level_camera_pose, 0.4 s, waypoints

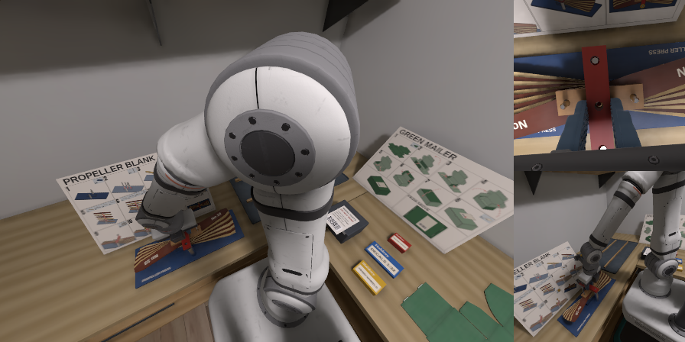R -246 553 256, -11 97 22, 90 0 44, 23. Base. Camera 660, 0 71 70, 100 0 0
R439638314489597522590500544023 B500500500

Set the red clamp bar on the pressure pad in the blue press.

R439641314489597522590500544000
